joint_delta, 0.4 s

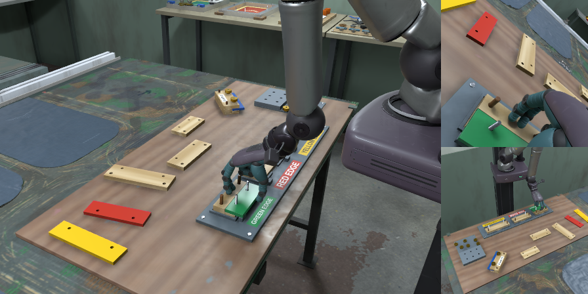R joints -42 52 -1 137 25 -45 7, 340 182 46, 1 0 -100, 98 20 1, 58, tips 15 10 124, 24 83 126, 6 83 125, -10 40 63, -21 40 56. Torso joints 778. Base. Camera -96 808 602, 55 -67 -50, -77 -64 1

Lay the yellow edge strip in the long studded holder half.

R484431490506526561467499t500501500i500500500m500501500r500500503l500499503 B500500500
